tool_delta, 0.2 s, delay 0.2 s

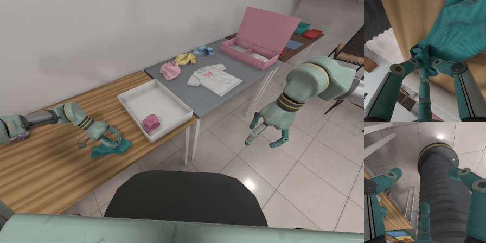R 275 426 263, -15 98 -10, 1 -10 -100, 89, tips 0 -53 147, 46 26 146, -46 26 147. L -325 608 339, 58 80 -16, -77 60 21, 3, tips 0 14 147, 6 -4 146, -5 -5 146. Base. Head 3 52. Camera 1426, 0 79 62, 100 0 0

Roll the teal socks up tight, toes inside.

R500500500500500500501t500500500i500501500m500501500 L499503504460503504497t500491496i491506494m509507494 B500500500
